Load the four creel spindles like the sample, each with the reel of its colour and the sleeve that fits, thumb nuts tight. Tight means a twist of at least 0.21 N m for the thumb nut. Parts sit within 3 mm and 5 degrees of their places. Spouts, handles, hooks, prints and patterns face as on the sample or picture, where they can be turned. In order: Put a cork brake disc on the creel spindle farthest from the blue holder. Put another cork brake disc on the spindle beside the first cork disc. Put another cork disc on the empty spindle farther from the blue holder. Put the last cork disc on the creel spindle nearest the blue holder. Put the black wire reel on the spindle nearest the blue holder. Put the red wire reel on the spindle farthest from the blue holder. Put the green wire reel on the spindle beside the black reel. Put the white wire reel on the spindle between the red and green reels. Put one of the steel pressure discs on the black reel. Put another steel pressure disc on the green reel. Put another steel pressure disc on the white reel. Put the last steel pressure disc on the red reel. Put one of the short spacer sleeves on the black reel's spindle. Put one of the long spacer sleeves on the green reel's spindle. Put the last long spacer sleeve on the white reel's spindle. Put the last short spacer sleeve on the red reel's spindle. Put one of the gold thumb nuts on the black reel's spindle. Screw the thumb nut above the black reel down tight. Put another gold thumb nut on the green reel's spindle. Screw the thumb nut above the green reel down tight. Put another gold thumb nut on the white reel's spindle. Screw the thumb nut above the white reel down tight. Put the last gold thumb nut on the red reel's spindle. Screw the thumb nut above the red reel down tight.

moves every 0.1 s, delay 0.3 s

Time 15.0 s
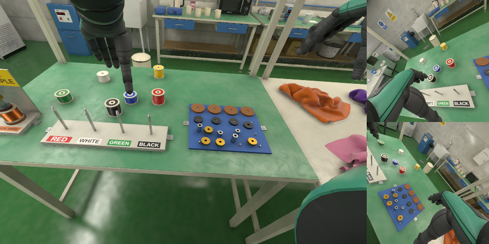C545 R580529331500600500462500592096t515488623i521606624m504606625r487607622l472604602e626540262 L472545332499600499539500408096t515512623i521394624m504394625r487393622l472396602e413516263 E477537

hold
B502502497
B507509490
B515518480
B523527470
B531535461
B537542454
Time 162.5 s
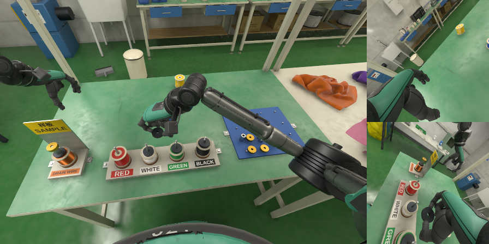C551 R481605324500600499404500529020t517522607i517570608m506545562r489542556l478541551e580582287 L400600359499600500483500401075t515498625i523409625m507409625r490460566l478461559e387560252 E492549

R448507486500498500500
R461514490
R476517494500499501500
R490514497
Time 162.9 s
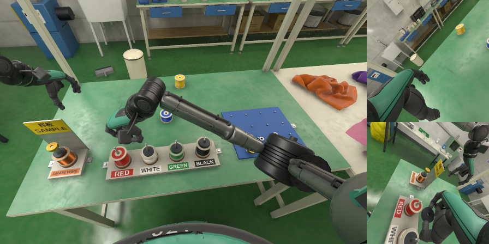C551 R458606318501600500403501525020t517522607i517570608m506545562r489542556l478541551e560582291 L400600359499600500483500401075t515498625i523409625m507409625r490460566l478461559e387560252 E492549

hold
hold
hold
hold
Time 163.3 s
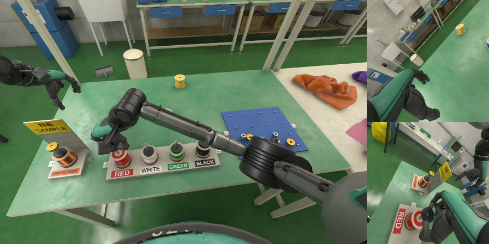C551 R448611316501600500403501524020t517522607i517570608m506545562r489542556l478541551e551583290 L400600359499600500483500401075t515498625i523409625m507409625r490460566l478461559e387560252 E492549

R501501500
R501503500
R500504501
R499504502
R499505501501502500500
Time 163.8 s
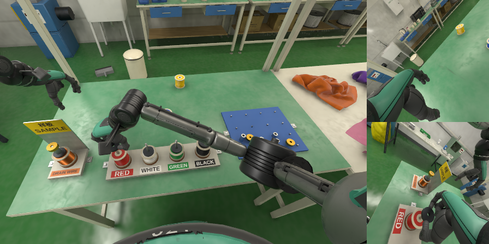C551 R449611316500600500403500524020t517522607i517570608m506545562r489542556l478541551e551583290 L400600359499600500483500401075t515498625i523409625m507409625r490460566l478461559e387560252 E492549

R500506499501506500500
R501507499500512500500
R501507499500517500500
R500506500500520500500
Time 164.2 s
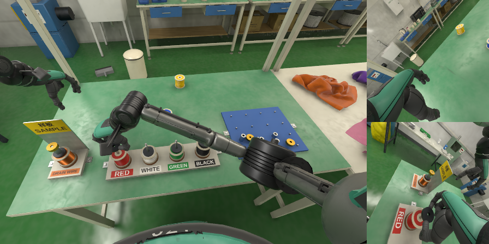C551 R448613317500600500403500525020t517522607i517569607m506545562r489542556l478541551e551583289 L400600359499600500483500401075t515498625i523409625m507409625r490460566l478461559e387560252 E492549

R500506500500520500500
R500509500500517500500
R501513499500514500500
R500513499500508500500e500504496
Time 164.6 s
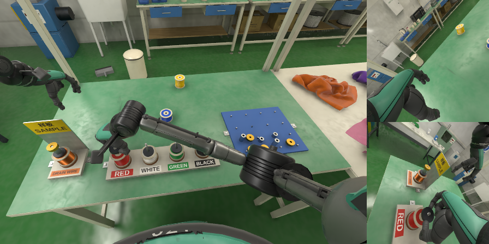C551 R449616316500600500410500544020t517522607i517569607m506545562r489542556l478541551e551586286 L400600359499600500483500401075t515498625i523409625m507409625r490460566l478461559e387560252 E492549

R500511500
hold
R500502500
hold
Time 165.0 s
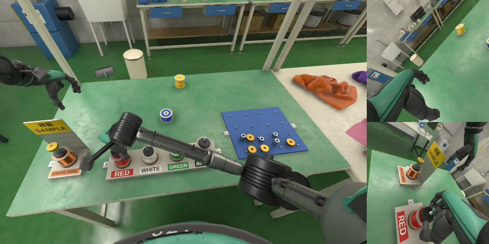C551 R449621316500600500421500561020t517522607i517570607m506545562r489542556l478541551e550589282 L400600359499600500483500401075t515498625i523409625m507409625r490460566l478461559e387560252 E492549

hold
Rt500504499i500496499
Rt500500501i500499500
Rt500499500i500501500
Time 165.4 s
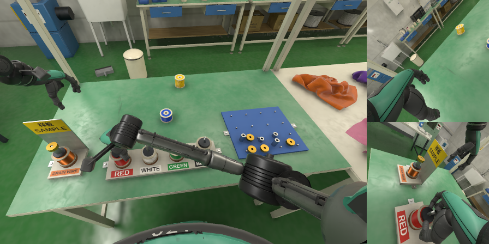C551 R449622316500600500421500561020t517522607i517570607m506545562r489542556l478541551e550589282 L400600359499600500483500401075t515498625i523409625m507409625r490460566l478461559e387560252 E492549

Rt500498500i500501500
Rt500497500i500502500
Rt500497500i500503500
Rt499494501i499508500m500499505r500500503l500499502
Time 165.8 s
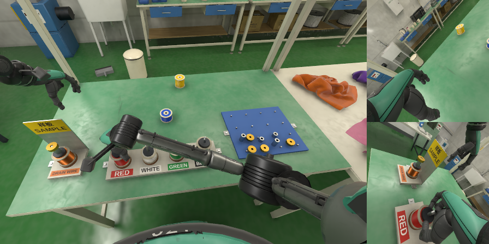C551 R449622316500600500421500561021t517522607i517571608m506545562r489542556l478541551e550589282 L400600359499600500483500401075t515498625i523409625m507409625r490460566l478461559e387560252 E492549

Rt499496500i499506500r500499504l501498505
Rt498498500i499505500m500499510r501497505l500499504
Ri500501500m500500509r500499505
R501490500t499499500m500500506r500499505l500500502
R502471500r500501503
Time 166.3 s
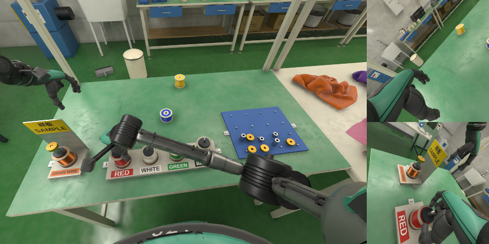C551 R449622316500600500421500561030t516516608i516578608m506544566r490542559l478540553e550589282 L400600359499600500483500401075t515498625i523409625m507409625r490460566l478461559e387560252 E492549

R506455501t501500500r500500502
R512450502r500500502l500500502
R516458503
R517472503r500500501
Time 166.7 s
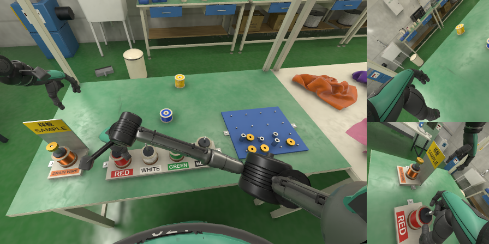C551 R449617316500600500421500561031t515515607i516579608m506544574r490540564l478540557e550588283 L400600359499600500483500401075t515498625i523409625m507409625r490460566l478461559e387560252 E492549

R513486502500500499500l501500501
R507495501
hold
Rl500499501
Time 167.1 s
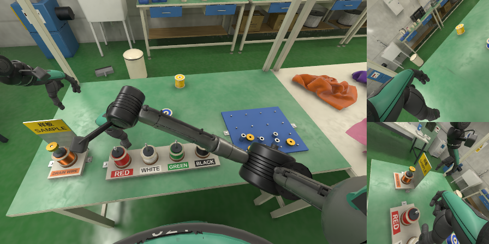C551 R454601317499600500421499561031t516516607i516579608m506544574r490540566l478540559e551585287 L400600359499600500483500401075t515498625i523409625m507409625r490460566l478461559e387560252 E492549

hold
hold
Rt501498503i500503505m500499504
Rt502491512i501511514m499505523
Rt501482516i502521516m498522542
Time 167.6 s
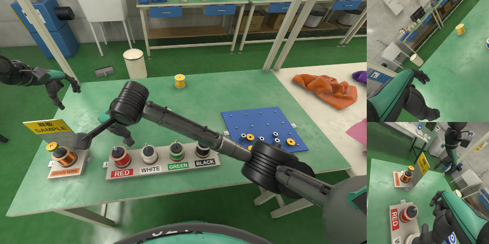C551 R456600318500600500421500561031t516516607i516579608m506544574r490540566l478539560e552585288 L400600359499600500483500401075t515498625i523409625m507409625r490460566l478461559e387560252 E492549

Rt497478512i504522510m496554545
Rt499482505i505511504m499551529
Rt500489500i506504500m502536509
Rt500495499i504502500m503519500
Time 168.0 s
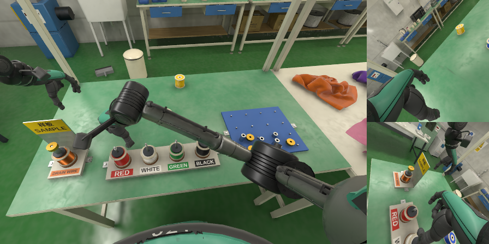C551 R456600318500600500421500561057t517503622i517596624m504554607r490540566l478539560e552585288 L400600359499600500483500401075t515498625i523409625m507409625r490460566l478461559e387560252 E492549

hold
hold
hold
hold
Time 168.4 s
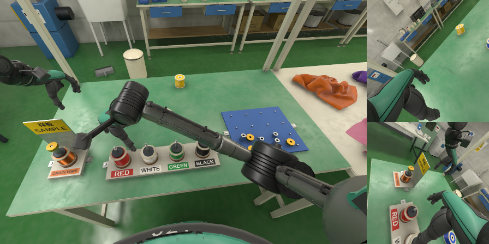C551 R456600318500600500421500561096t516488623i523605625m505603626r490540566l478539560e552585288 L400600359499600500483500401075t515498625i523409625m507409625r490460566l478461559e387560252 E492549

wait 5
R511489502500499500500t500509501i500493501m500496500
R523480504t500515501i500487501m500491500
R540482508500498500500t500516501i500486501m500488500
R551493510500496500500t500514500i500488500m500488500
R559501511500496500500t500514500i500488500m500488500
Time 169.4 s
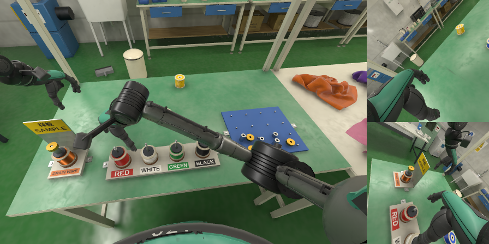C551 R457599318500600500421500561096t515489623i523604625m506606625r490540566l478539560e553585288 L400600359500600500483500401075t515498625i523409625m507409625r490460566l478461559e387560252 E492549

R560505511500496500500t500514500i500489500m500488500
R559508511499495500500t500514500i500488500m500488500
R559510511499495499500i500488500m500488500
R559510511500495499500t500502500i500495500m500488500
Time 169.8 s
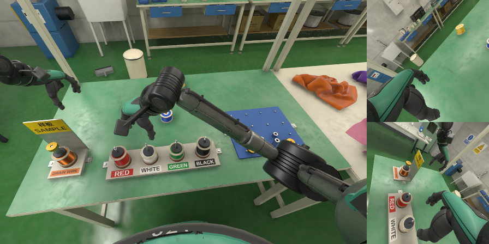C551 R476594321500600501418499558065t515509624i523587625m506591625r490540566l478539560e569585287 L400600359500600500483500401075t515498625i523409625m507409625r490460566l478461559e387560252 E492549

R558511511500495500500t500501500i500495500m500495500
R558512511500495500500t500501500m500495500
R558512511499495500500t500503500i500497500m500499500r500500499l501500499
R558512511499495500500t499500500m500498500r500500499l501500500
